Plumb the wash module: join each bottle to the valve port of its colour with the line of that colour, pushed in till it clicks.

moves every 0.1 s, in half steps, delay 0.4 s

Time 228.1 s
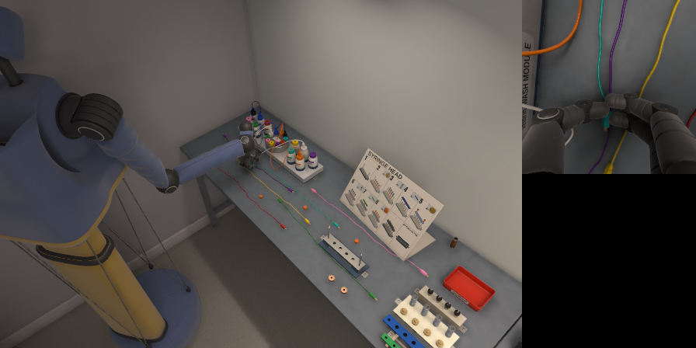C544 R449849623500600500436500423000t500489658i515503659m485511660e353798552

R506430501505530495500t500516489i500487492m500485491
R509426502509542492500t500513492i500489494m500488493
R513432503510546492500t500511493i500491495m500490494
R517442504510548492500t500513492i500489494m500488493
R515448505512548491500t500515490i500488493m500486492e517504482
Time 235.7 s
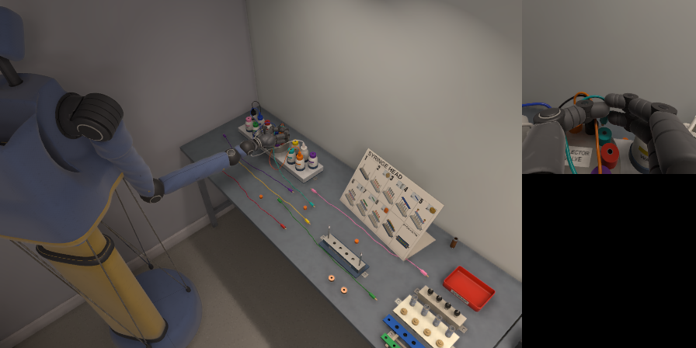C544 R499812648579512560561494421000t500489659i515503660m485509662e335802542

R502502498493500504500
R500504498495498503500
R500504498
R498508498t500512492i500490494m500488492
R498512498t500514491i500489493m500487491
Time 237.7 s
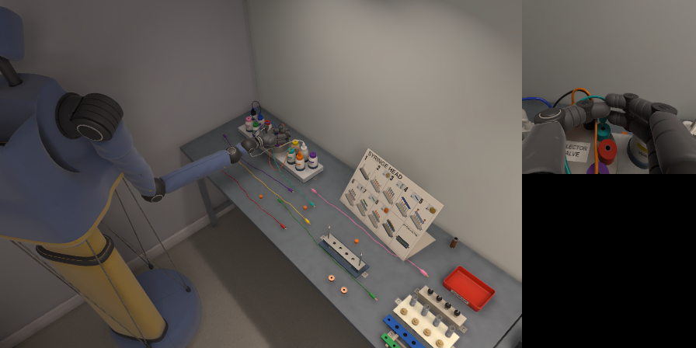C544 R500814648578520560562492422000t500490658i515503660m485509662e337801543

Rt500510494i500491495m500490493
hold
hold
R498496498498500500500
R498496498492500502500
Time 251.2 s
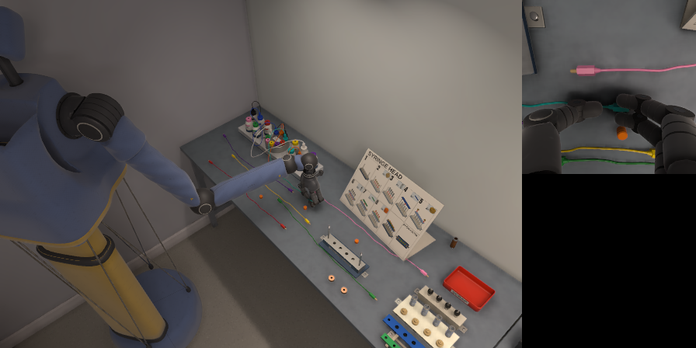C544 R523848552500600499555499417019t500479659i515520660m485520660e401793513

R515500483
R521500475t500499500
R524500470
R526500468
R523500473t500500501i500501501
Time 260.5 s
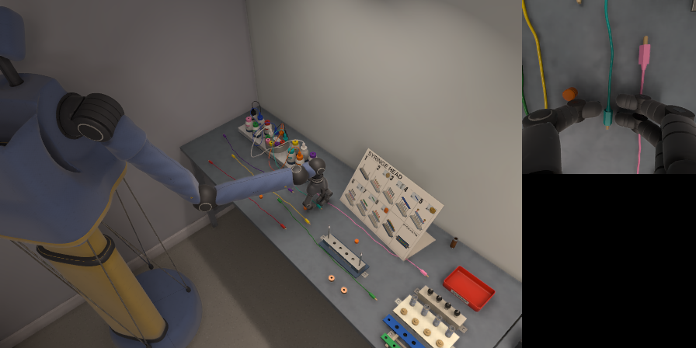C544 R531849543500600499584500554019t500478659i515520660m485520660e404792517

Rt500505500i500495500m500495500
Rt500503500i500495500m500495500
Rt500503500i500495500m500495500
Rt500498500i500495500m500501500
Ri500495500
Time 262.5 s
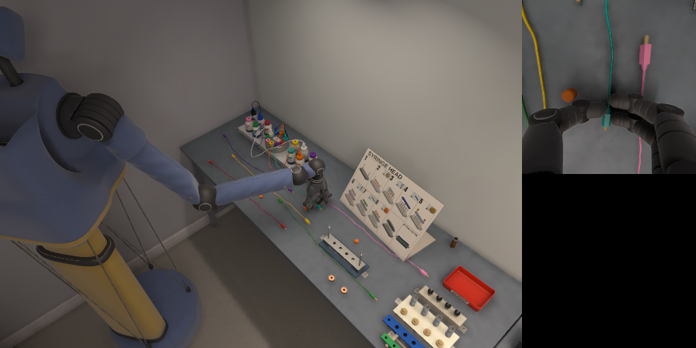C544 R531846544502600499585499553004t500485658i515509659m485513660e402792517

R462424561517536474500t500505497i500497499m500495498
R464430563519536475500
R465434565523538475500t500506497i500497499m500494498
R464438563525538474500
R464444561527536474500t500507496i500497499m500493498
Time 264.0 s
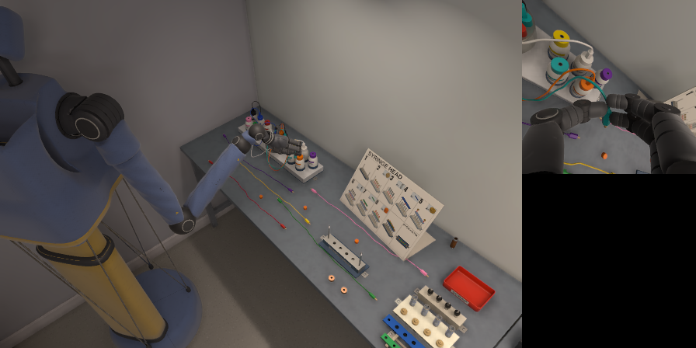C544 R509797591570568523568447449000t500486659i515504658m485512660e379802493

R483488547544516478500e430512536
R489498543544514478500t500514490i500493496m500487494e440508525
R494512538547512480500e448506517
R497532533543508481500t500516489i500493495m500486493e460504506
R499548525537504484500
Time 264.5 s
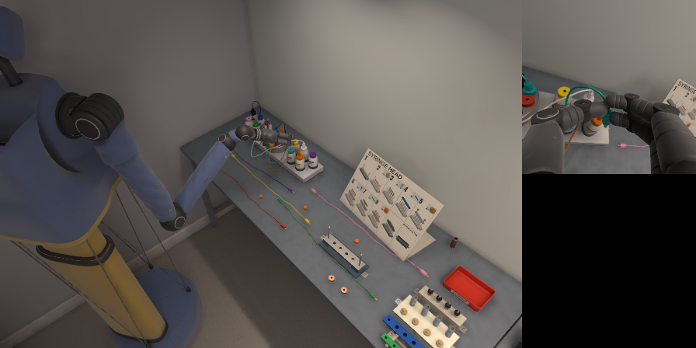C544 R504790606586542530546464419000t500487660i515504658m485512660e362806505

R501556514526502488500
R501554504513500493500t500517488i500492495m500485493
R498542502505500497500
R498526498t500518487i500491494m500484492
R498512498
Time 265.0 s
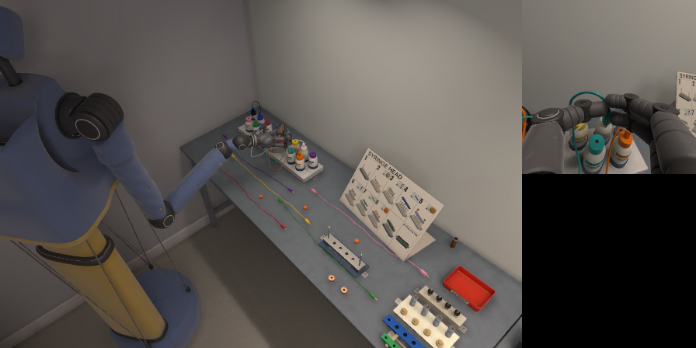C544 R504799615594515532533492406000t500487660i515503658m485512660e351807507

hold
Rt500519486i500490494m500483491
hold
hold
R500498500498500502500t500521485i500489493m500482491
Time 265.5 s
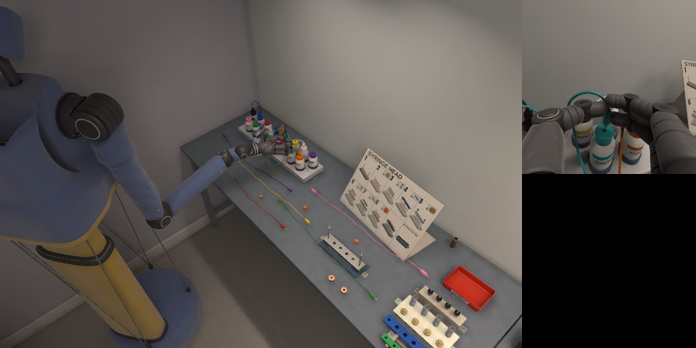C544 R505806615594513532533494406000t500487660i515503658m485512660e350807507

R502498502497500507500
R502500502496498509500t500522484i500488492m500481490
R500502502496498509500
R500506500t500522483i500487491m500480489
R500506500
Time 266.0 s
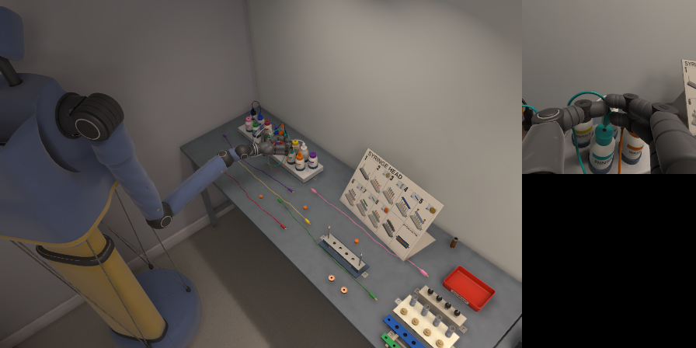C544 R505806616593515532533494406000t500487661i515503658m485511660e351807508

R498508498t500523482i500486491m500479489
R498508498
R498512498t500524481i500486490m500478488
R498516500
R498518500
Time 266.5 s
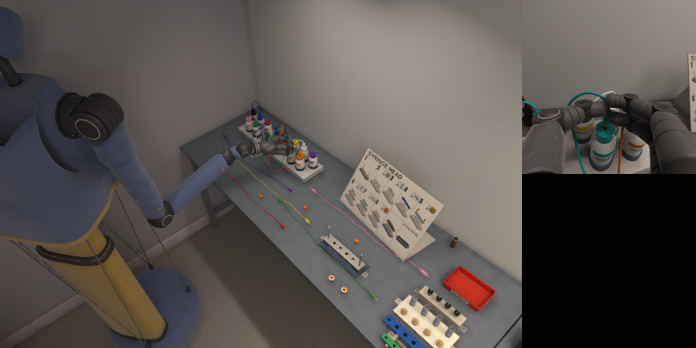C544 R506808616592520533534494406000t500487661i515503658m485512660e351807508

R500518500
R498518500e507500496
R498522498
R500520500
hold
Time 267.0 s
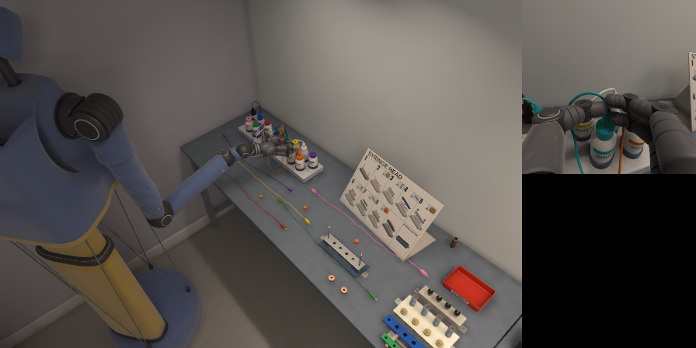C544 R506810616592519533534494406000t500487661i515502659m485511660e351807509

hold
R498508502t500522483i500488492m500480490
R498500502t500514489i500496496m500488494
R498498502t500497498i500511501m500503499
R498498502500500500500t500492499i500516502m500507500
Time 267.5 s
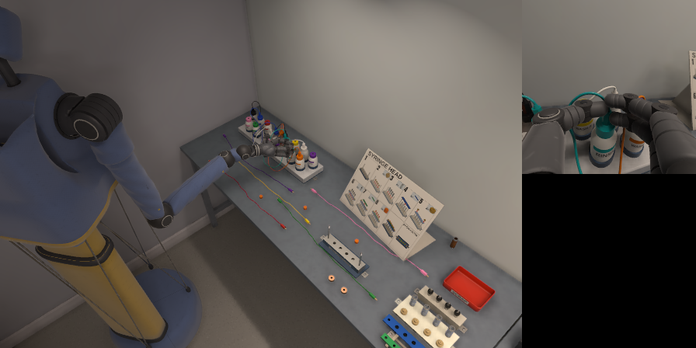C544 R506811616592519533534494406000t500487661i515502658m485511660e352807508

Rt500491499i500517502m500508501
Rt500493499i500509501m500507501
Rt500498499i500502500m500503500
Rm500500501
Rt500501500m500499500
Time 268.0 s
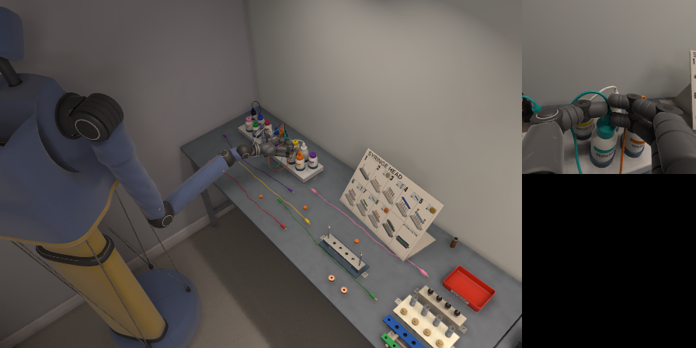C544 R506811617592521533534493406010t500483659i515514660m485516659e352807508

hold
hold
R495476497498500500500t500499500i500502500m500501500
R493456495495500503500
R481440488481496508500
R470438476466492515500
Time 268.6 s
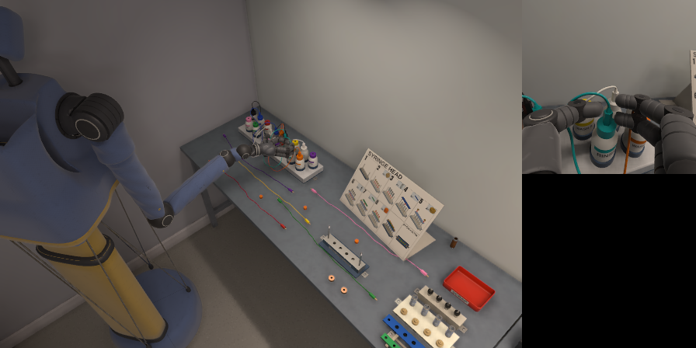C544 R506811616592520533534494406017t500480658i515518660m485519660e351807508

R464448467459490519500e525498491
R465466461456488522500e535498490
R468480454456484522500e542496487
R469490451456482522500e552494483
R472496445456480522500e569490471
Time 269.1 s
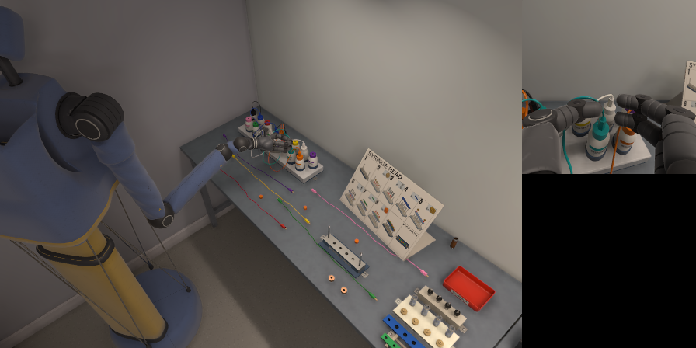C544 R501799613589533532539480410019t500479658i515520660m485520660e353807507

R475502442458478521500e591484456
R478506443461478521500e601478446
R482506447467480519500e607470446
R484510446469478519500e618458430
R484512436466474522500e617450407
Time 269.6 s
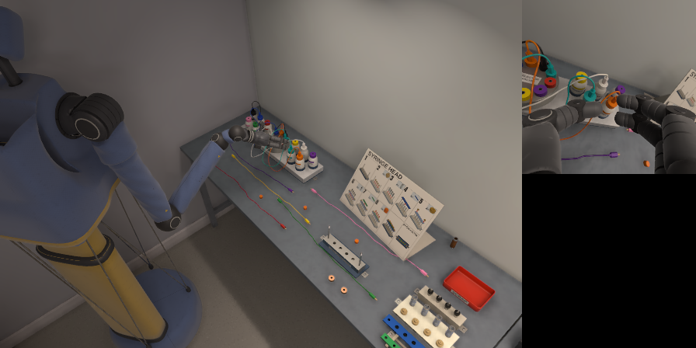C544 R492797600575561527559457432019t500479658i515520660m485520660e368805498

R486516425464470524500e578458416
R487518419466468524500e519484453
R486524417469466525500e483504479
R488526415471464525500e470512492
R491530410472462522500e466512495
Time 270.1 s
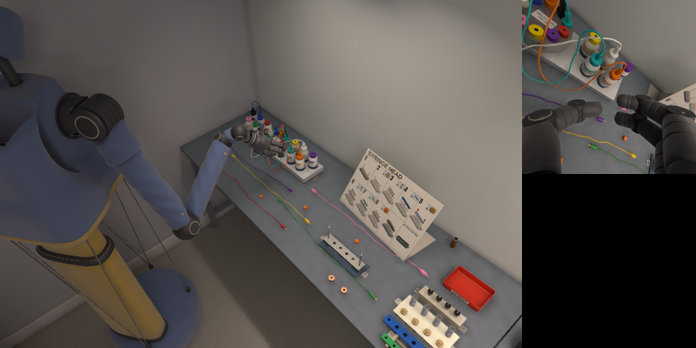C544 R487801585557579520579452463019t500479658i515520660m485520660e393795476

R494534407474462522500
R497538402476462524500
R499540400478462523500
R500544398482462520500
R502548395484462520500e473508498
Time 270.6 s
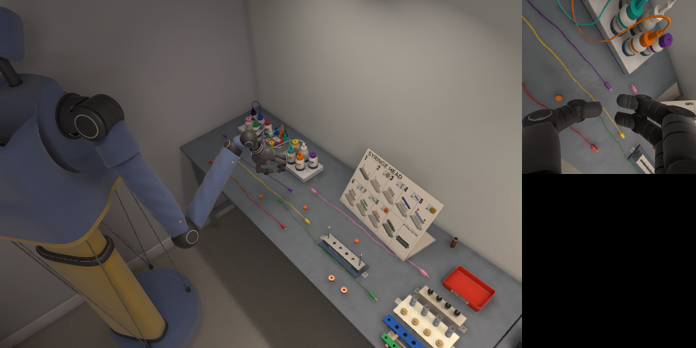C544 R483809562534593512594466505019t500479658i515520660m485520660e386797471

R503554399486464519500e479506498
R508556406489466517500e482504504
R507558419490472512500e482506510
R505552440493480508500e485508514
R503546458495488505500
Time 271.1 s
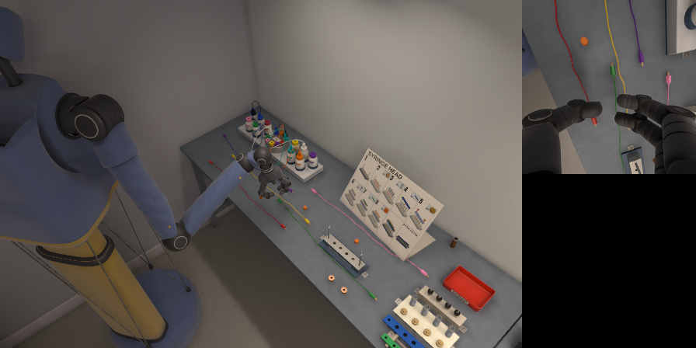C544 R484823532509600504588490546019t500479658i515520660m485520660e377799471

R501536477497494503500
R500522492
R500508498
hold
hold
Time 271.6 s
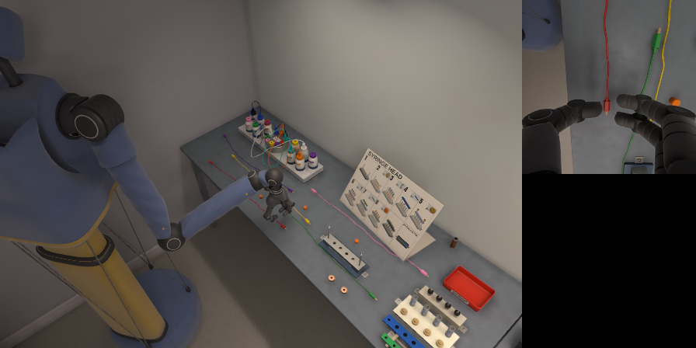C544 R485837517500600500580500561019t500479658i515520660m485520660e371801474

hold
R498496498
hold
hold
R500514498
R500530498500498500500
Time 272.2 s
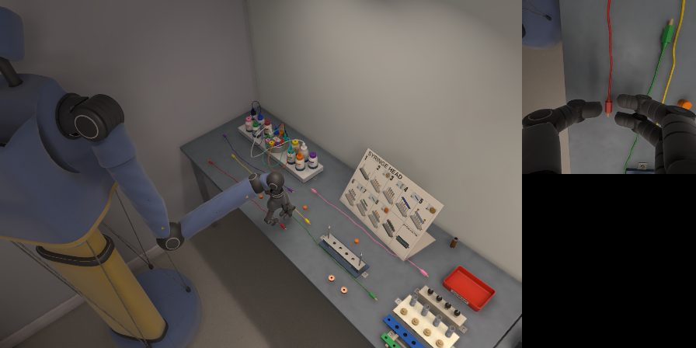C544 R485839517500600500579500561019t500479658i515520660m485520660e371802474

R498536500
R498532500
R498524500500500500500
R498512498
R498504498
hold
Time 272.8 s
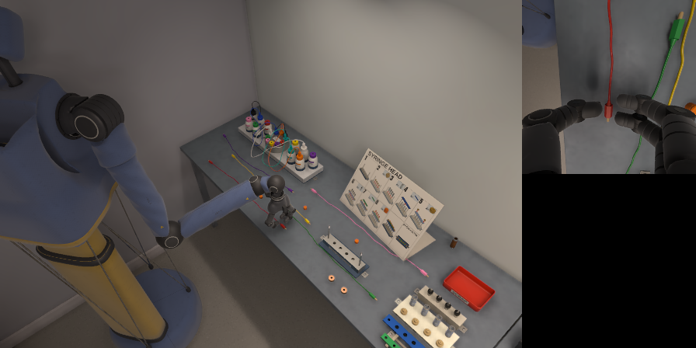C544 R486846517500600500579500562019t500479658i515520660m485520660e368803479

hold
Rt500504500i500496500m500496500
Rt500505500i500495500m500495500
Ri500495500m500495500
Rt500503500i500495500m500495500
Rt500503500i500495500m500495500
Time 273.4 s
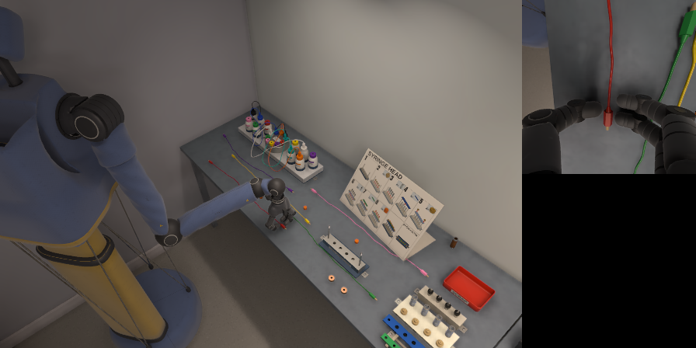C544 R486849517500600500579500562019t500479658i515520660m485520660e368803481

Rt500503500i500495500m500495500
Rt500498500i500495500m500501500
Ri500495500m500501499
Rt500503498i500499499m500496498
hold
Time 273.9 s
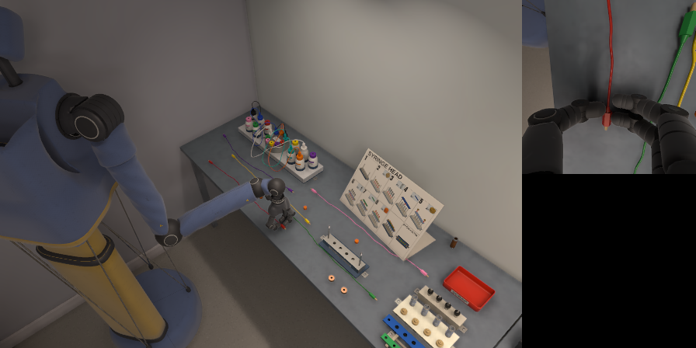C544 R486848517500600500579500562005t500484659i515512660m485513661e368803481

hold
Rt500504499m500496499
Ri500499499
Rt500504498i500498499m500495498
Rt500505497
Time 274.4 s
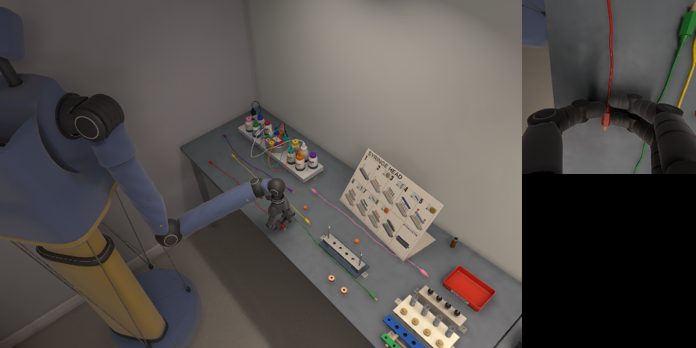C544 R486849517500600500579500562004t500484658i515509659m485512660e368803481

hold
Rt500506497i500497499m500494497
hold
Rt500507497m500493497
Rt500507496i500497498m500492497
Rt500508495i500496498
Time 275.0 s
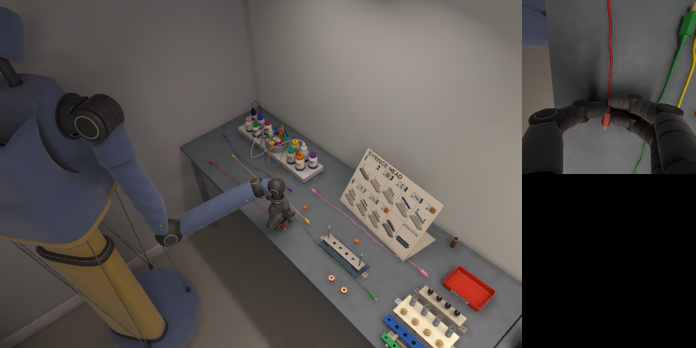C544 R486848517500600500579500562003t500485658i515508659m485512660e368803481

R498494500m500491496
R499480504502502498500
R499462513503504495500t500510495i500496498m500490496
R498442537504512491500t500510494i500496498m500490495
R495430562505522487500t500511494i500495498m500489496e521492485
R495426581508528482500t500512493m500489495e521494491
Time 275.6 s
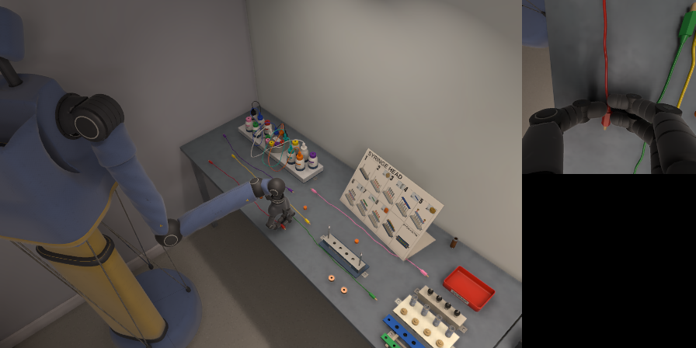C544 R486848517500600500579500561001t500486659i515506658m485512660e368803480

R497432591512532479500t500512492i500495497e515498505
R496438595515532476500t500513491i500494497m500488494e513500514
R497440599517534476500t500514491m500487494
R497444599520534477500i500494497
R497446599522534477500t500515490m500486494
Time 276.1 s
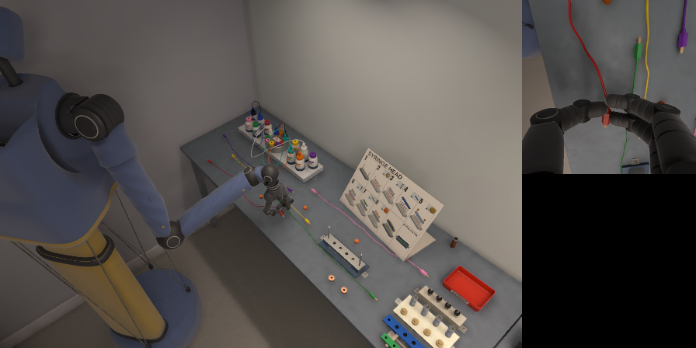C544 R485832532513599504588487546000t500486660i515505658m485511660e372802476

R497448599524532478500i500494496
R499450598526532478500t500516489i500493496m500485493
R499452598528532478500t500517489
R498456597530532477500
R498458597532532479500t500518488i500492495m500484492e454526608
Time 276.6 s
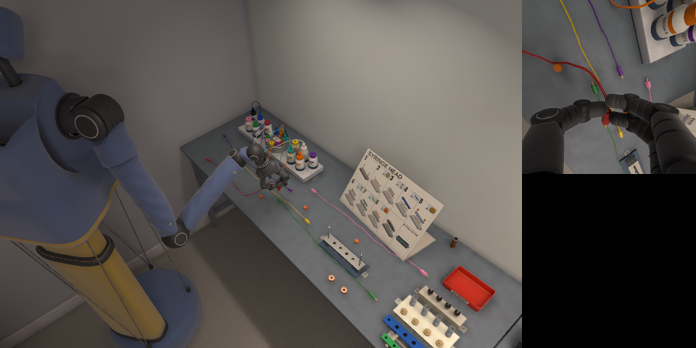C544 R485818560536592511592462512000t500486660i515503658m485511660e379800477

R498458597534530478500e404538643
R495460599534530478500t500519486i500491494m500483491e370538649
R496464595536528478500e370524628
R497466593540526477500e381514603
R501472588540524477500t500520486i500491494m500482491e407506573
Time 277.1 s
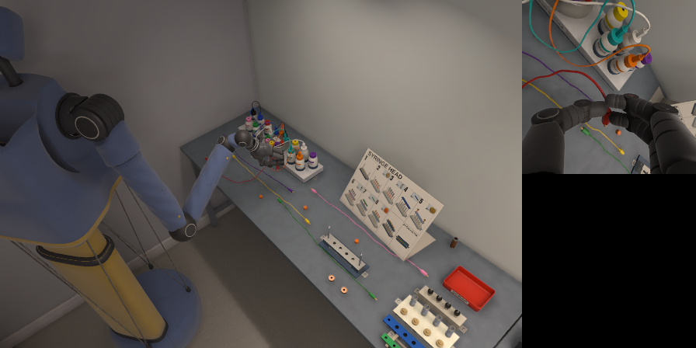C544 R487807586558579520580447473000t500486661i515503658m485511661e376803495

R502476587542522479500e426500557
R504482585544520478500t500521485i500490494m500481490e444496543
R505488581546518478500e456496532
R504496577548516477500t500522483i500489492m500480489e465496526
R505504572549514479500e476498522
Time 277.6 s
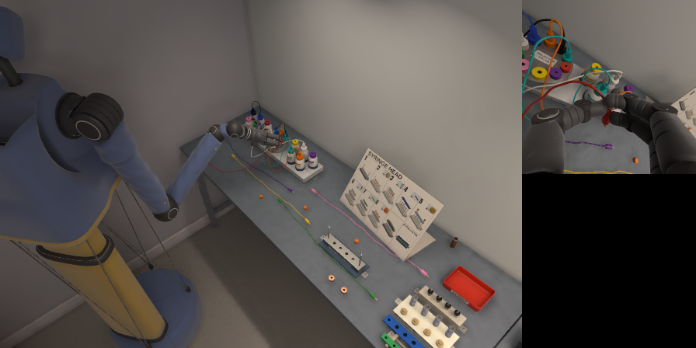C544 R488798612577558526559450436000t500486661i515502658m485511661e351806522

R508516564547510480500
R509536551543506482500t500523482i500488492m500479488
R508552537538504486500
R505558522526502488500t500524481i500487491m500478487e516502490
R502556510515500493500e523502483
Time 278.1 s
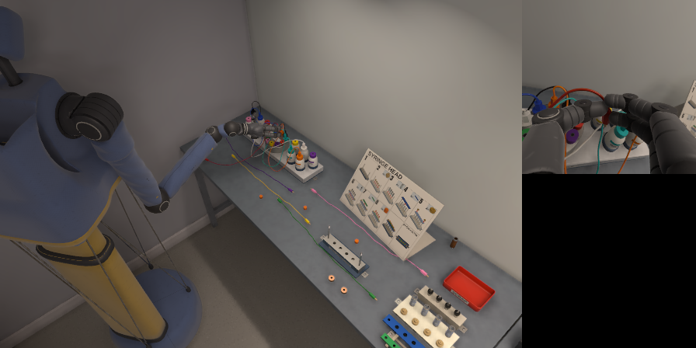C544 R491796634590530530538475411000t500487661i515502658m485511661e342805530

R502544500
R498530498
R497514497500500500500
R498502498
hold
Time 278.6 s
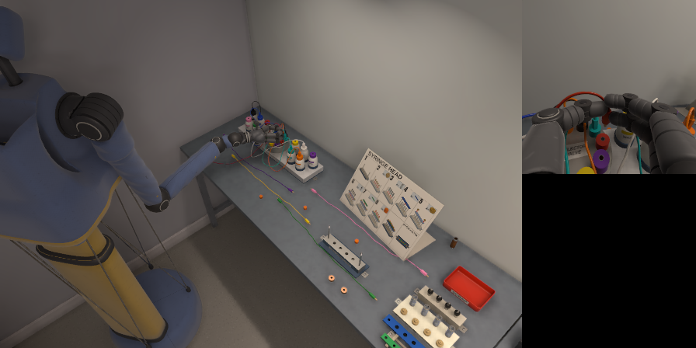C544 R494809641594513532533494406000t500487661i515502658m485511661e344805529

R498496498
hold
hold
hold
hold
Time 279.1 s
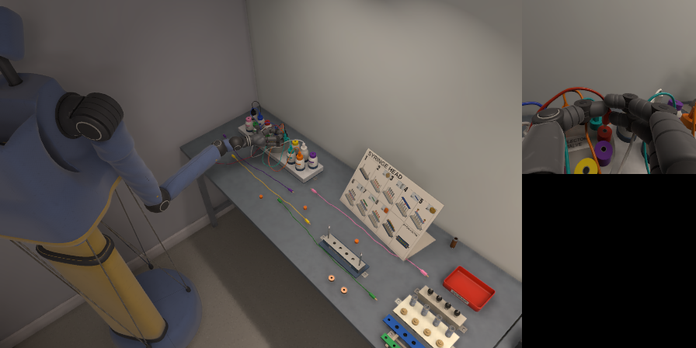C544 R494812641594513532533494406000t500487661i515502658m485511661e344805529

hold
hold
hold
hold
R500498498499498504500
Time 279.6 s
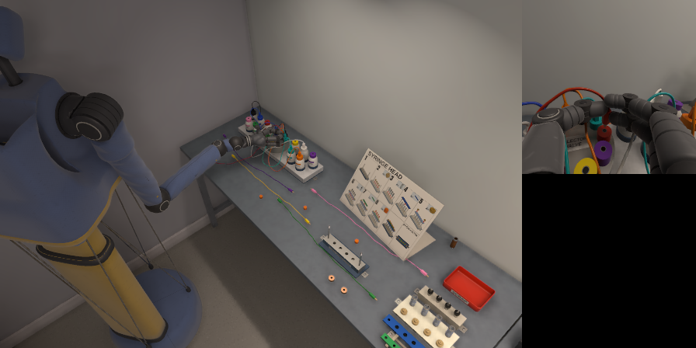C544 R494812641594513532533494406000t500487661i515502658m485511661e344805529

R500498500496498509500
R500500500495498507500
R500502500497500505500
R500506498499500504500
R498506498
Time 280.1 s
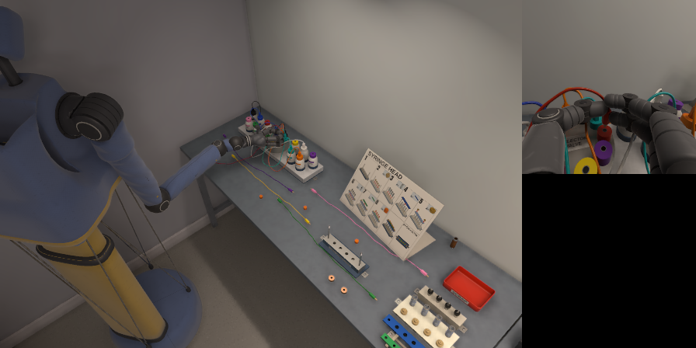C544 R494813641593515533534494406000t500487661i515502658m485511661e344805529

R498508498
R498508498
R498508498
R498510498
R498510500
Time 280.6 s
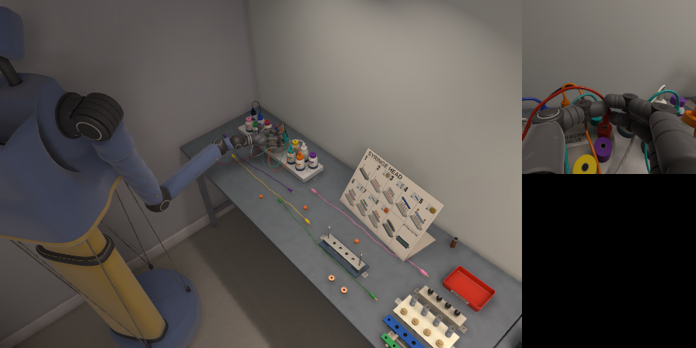C544 R494815641592519533535494406000t500487661i515502658m485511661e344805530

R498514500
R498516498
R498516498
hold
hold
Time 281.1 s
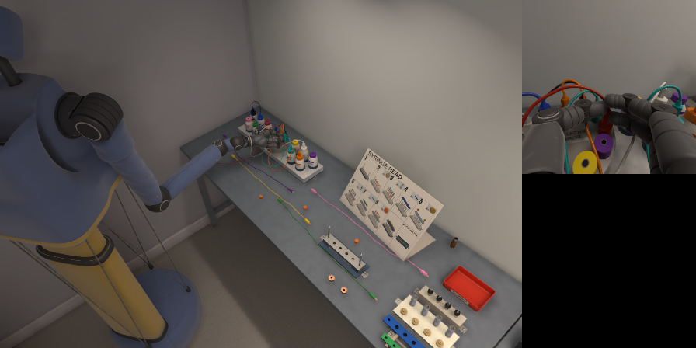C544 R494817641592519533535494406000t500487661i515502658m485511661e344804530

hold
R498506500i500488492m500478488
R498498502t500518487i500494495m500485492
R498496502t500502494i500509500m500500497
Rt500494497i500516502m500507499
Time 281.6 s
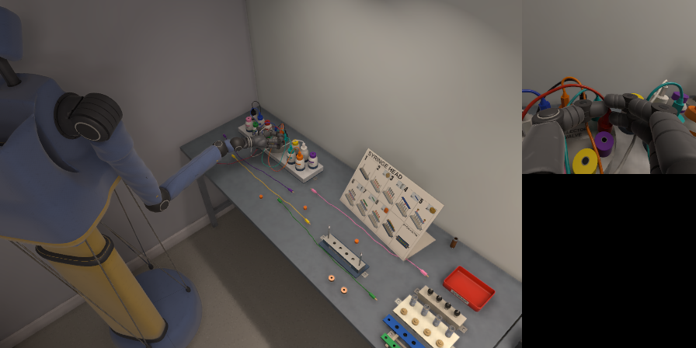C544 R494818641593519533535494406000t500487661i515502658m485511661e344804530

Rt500493498i500517503m500508500
Rt500493500i500510502m500508501
Rt500495501m500503501
hold
Rt500498500m500499500
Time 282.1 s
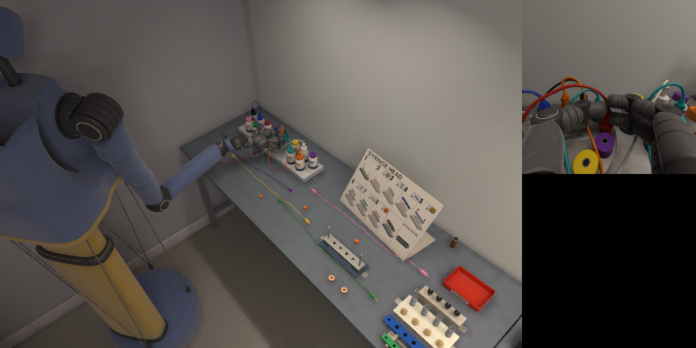C544 R495818642592520533535494406007t500484658i515512659m485515659e344805530

Rt500499500m500499500
hold
Rt500501500
hold
hold
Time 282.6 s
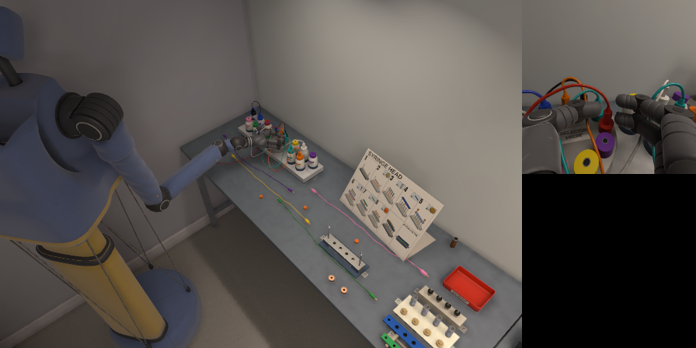C544 R494817642592519533535494406019t500478658i515519660m485519660e344804530

Rt500501500
hold
Rt500501500
Rt500501501
hold
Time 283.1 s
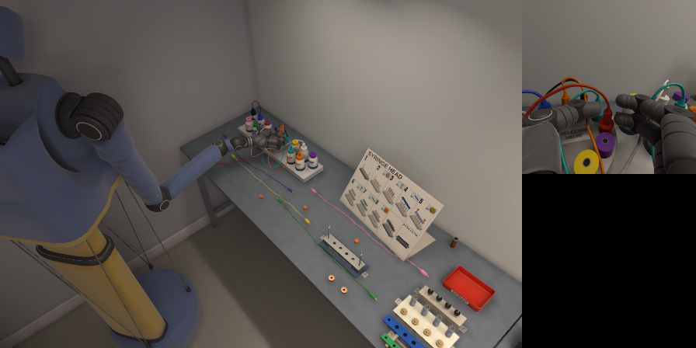C544 R494817642592519533535494406018t500479658i515519660m485519660e344804530

hold
hold
hold
hold
Rt500500499
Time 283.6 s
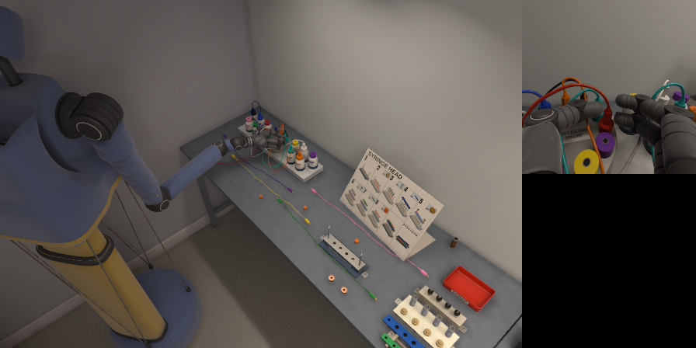C544 R494817642592519533535494406016t500480659i515519660m485519660e344804530

R495492495498500500500t500498499i500501500m500501500
R486480483493500504500
R479466470483496506500
R477456458464486506500m500501500e515510446
R480458453447474503500
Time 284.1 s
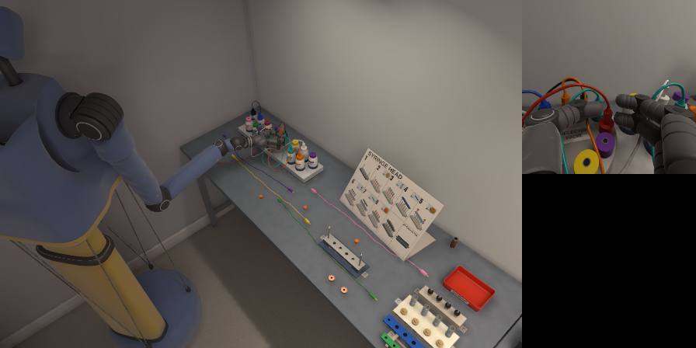C544 R494817641592520533535493406016t500480658i515519660m485519660e344805530

R486468462440464497500
R491482477439458493500
R491492488440452488500
R490496492444450486500
R489500494445448481500e602480396
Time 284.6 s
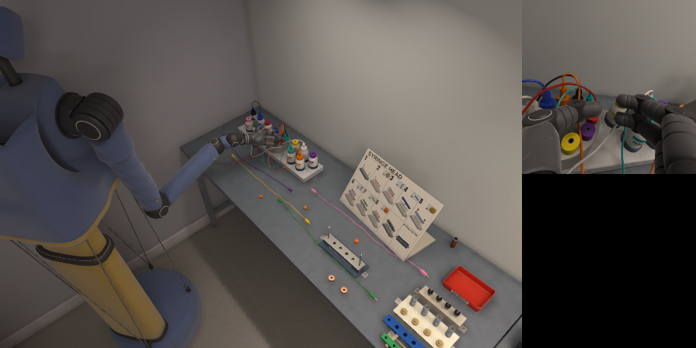C544 R489809633587534537547467418019t500478658i515520660m485520660e349807514

R489502498448446478500
R488504501450444478500
R484508501452444478500
R482508504453442473500
R479508507457438472500
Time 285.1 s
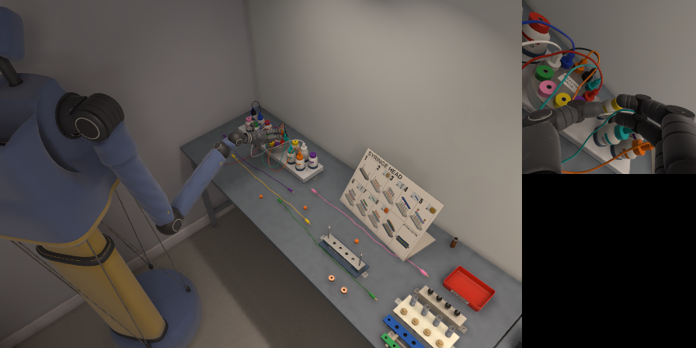C544 R487809631573546551564428474019t500478658i515520660m485520660e373803489

R477510507459438472500
R475510505461440470500e607438454
R471508508465438469500
R468510511467438468500
R464510512467436468500
